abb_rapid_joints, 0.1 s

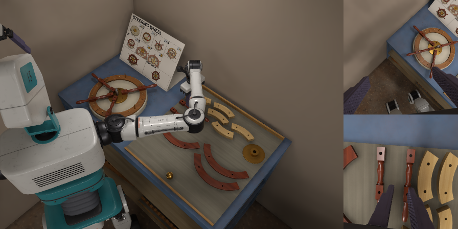R joints 87 110 -86 88 -89 91 -42, 235 -668 101, 0 1 -100, 35 -94 -1, 28. L joints 142 19 -84 67 -55 106 -131, 417 51 529, 27 -25 -93, -23 -95 19, 128. Torso joints 362. Base. Camera -639 -185 1311, 55 -24 -80, -39 -92 0
T_ROB_R: MoveAbsJ [86.9,110.0,-85.8,88.1,-88.5,91.3,-42.0], vmax, fine, tool0;
T_ROB_R: g_MoveTo 28.1;
T_ROB_L: MoveAbsJ [141.7,18.9,-84.2,66.6,-55.1,105.6,-130.6], vmax, fine, tool0;
T_ROB_L: g_MoveTo 128.0;
Set_torso [362.5];
Set_base [0.0,0.0,0.0];

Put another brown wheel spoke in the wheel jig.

T_ROB_R: MoveAbsJ [88.6,109.9,-90.0,83.5,-89.4,88.8,-50.1], vmax, fine, tool0;
T_ROB_L: MoveAbsJ [141.7,18.9,-84.2,66.6,-55.1,105.5,-130.6], vmax, fine, tool0;
